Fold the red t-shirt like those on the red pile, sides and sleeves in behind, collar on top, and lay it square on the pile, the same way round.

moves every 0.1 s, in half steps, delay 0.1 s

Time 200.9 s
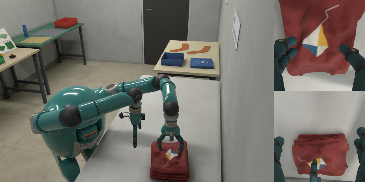C528 R489705506500600500512500599126t500425645i512575646m488574647e422652475 L531721499500600500401500511072t500543648i512454649m488453649e528663574

Lt500484498i500519498m500519498
Lt500489497i500517498m500518498
hold
hold
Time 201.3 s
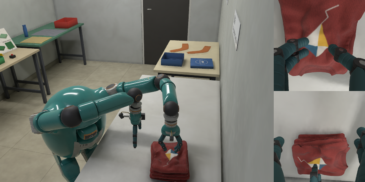C528 R489705506500600500512500599126t500425645i512575646m488574647e422652475 L531721500500600500401500511032t500524646i512475647m488475647e528663574

hold
hold
L500508500
L503518499
L504522499e501502498
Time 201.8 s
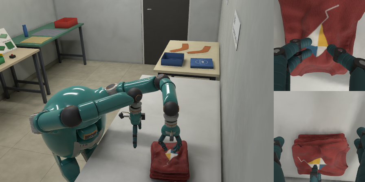C528 R489705506500600500512500599126t500425645i512575646m488574647e422652475 L531722499500600500401500511027t500523645i512479647m488479647e528664574

L503522499
L503520499
L503522499
L503522499
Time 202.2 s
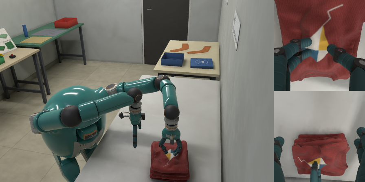C528 R489705506500600500512500599126t500425645i512575646m488574647e422652475 L531727499500600500401500511027t500523645i512479647m488479647e528665574

L503522499
L503520499
L503518499
L502512501
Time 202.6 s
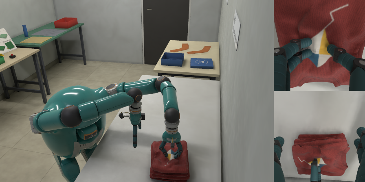C528 R489705506500600500512500599126t500425645i512575646m488574647e422652475 L532731499500600500401500511027t500523645i512479646m488479647e529667573

hold
hold
hold
Lt500508500i500490500m500490500
L500502500t500517500i500479500m500479499
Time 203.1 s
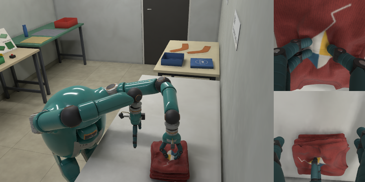C528 R489705506500600500512500599126t500425645i512575646m488574647e422652475 L532733499500600500401500511027t500523645i512479646m488479647e529667573

Lt500524500i500467498m500468498
Lt500523500i500465497m500465497
Lt500517500i500471496m500471496
Lt500511499i500494500m500490499
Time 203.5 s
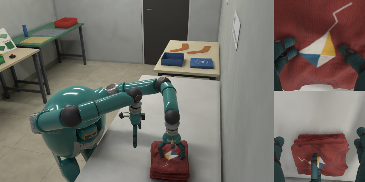C528 R489705506500600500512500599126t500425645i512575646m488574647e422652475 L532733499500600500401500511086t500548646i512444645m488445645e529668573

Lt500507500i500507502m500506502
Lt500499500i500507503m500507503
Lt500491500i500506502m500508502
Lt500486500i500507501m500509501
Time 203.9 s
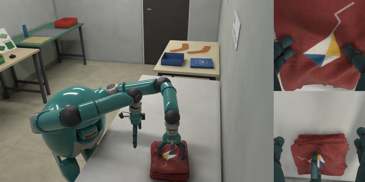C528 R489705506500600500512500599126t500425645i512575646m488574647e422652475 L532733499500600500401500511092t500553645i512444646m488444646e529668573

Lt500480499i500513501m500514501
Lt500475496i500519500m500519500
Lt500484497i500513500m500513500
Lt500487497i500514498m500514498
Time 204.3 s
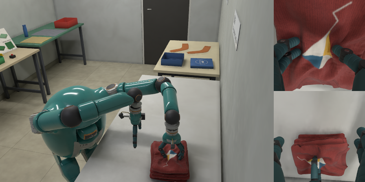C528 R489705506500600500512500599126t500425645i512575646m488574647e422652475 L532733499500600500401500511051t500528643i512460647m488460647e529668573

Lt500493500i500510498m500510498
L498500499t500496501i500507499m500507499
Lt500499502
hold
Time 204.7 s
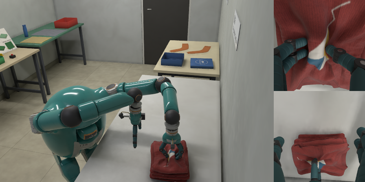C528 R489705506500600500512500599126t500425645i512575646m488574647e422652475 L532733499500600500401500511032t500520643i512471646m488471645e529668573

Lt500501501
Lm500501501
L497500501t500501501
Li500500501
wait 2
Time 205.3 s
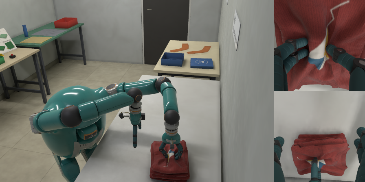C528 R489705506500600500512500599126t500425645i512575646m488574647e422652475 L532733499500600500401500511033t500522645i512471647m488472647e529668573

hold
hold
L498502499
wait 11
L497484501
L497470501
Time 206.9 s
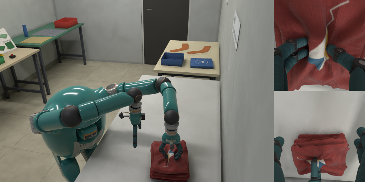C528 R489705506500600500512500599126t500425645i512575646m488574647e422652475 L531733499500600500401500511033t500522645i512471647m488472647e529668573

L500464500
L500464500t500512500i500496500m500496500
L500464500t500521500i500488500m500487500
L500464500t500526500i500480500m500479500
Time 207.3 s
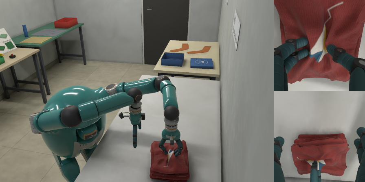C528 R489705506500600500512500599126t500425645i512575646m488574647e422652475 L531726499500600500401500511036t500524645i512471647m488471647e528665574

L500464500t500520500i500482500m500481500
L500464500
L500464500e490478497
L500468500e491480495
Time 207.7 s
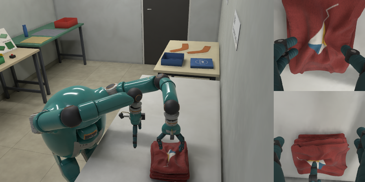C528 R489705506500600500512500599126t500425645i512575646m488574647e422652475 L531718499500600500401500511082t500550645i512451647m488451647e527662574

L500480500
hold
L500500500
hold
R503500499t500505500i500495500m500496500 L502500501
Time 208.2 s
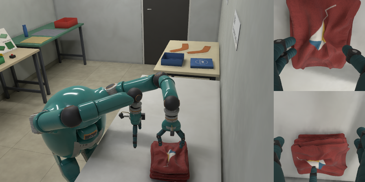C528 R489705506500600500512500599126t500425645i512575646m488574647e422652475 L531714499500600500401500511085t500551645i512450647m488449647e526660574

R509502499t500513500i500487500m500488500 L509500499
R518504497t500513500i500488500m500488500 L517502499
R525506495t500510500i500489500m500489500 L523502499
R526506496t500507500i500489500m500489500 L526502498
